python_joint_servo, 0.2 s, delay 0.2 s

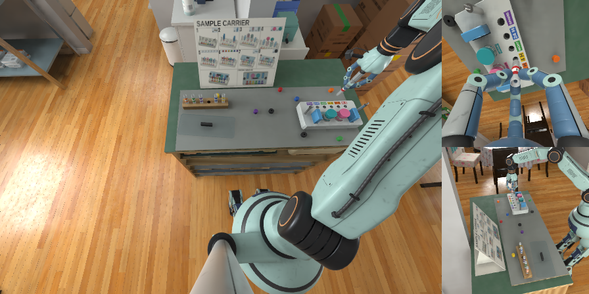R joints 37 37 70 5 67 12, 476 -355 1008, 0 0 -100, 63 -77 0, 11, tips 0 -13 146, 12 7 146, -11 7 146. Torso joints 270. Base. Camera 29 207 1493, 36 -2 -93, -4 -100 0
arm.servo_j([0.638, 0.638, 1.222, 0.089, 1.171, 0.217])
arm.gripper.move(0.011)
arm.move_thumb(0.000, -0.013, 0.146)
arm.move_index(0.012, 0.007, 0.146)
arm.move_middle(-0.011, 0.007, 0.146)
torso.move(0.270)
base.move(0.000, 0.000, 0.000)

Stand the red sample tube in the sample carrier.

arm.servo_j([0.740, 0.823, 0.998, 0.089, 1.214, 0.095])
arm.gripper.move(0.000)
arm.move_thumb(0.000, -0.007, 0.143)
arm.move_index(0.004, 0.002, 0.142)
arm.move_middle(-0.002, 0.001, 0.142)
